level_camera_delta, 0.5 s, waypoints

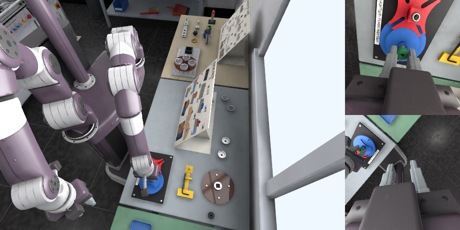R -281 612 83, 1 100 -1, -75 0 -66, 33. L -128 856 228, 0 100 0, 99 0 -12, 24. Base. Camera 1737, -3 84 55, 100 3 0

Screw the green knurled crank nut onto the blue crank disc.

R500500500 L500515500499500500476 B500500500
